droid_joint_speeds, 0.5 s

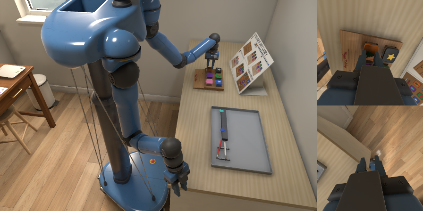R joints 40 -6 136 0 -114 0, 331 -427 960, 22 -18 -96, -64 -77 0, 28. L joints 47 32 75 0 -107 44, 451 607 909, 0 0 -100, 100 0 0, 25. Torso joints 697. Base. Camera 335 -897 1840, -14 73 -67, 99 17 -1

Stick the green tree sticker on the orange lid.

[0.00, 0.00, 0.00, 0.00, 0.00, 0.00, 0.71, 0.00, -0.01, -0.03, 0.00, 0.04, 0.02, 0.75, 0.000, 0.000, 0.000, 0.000]
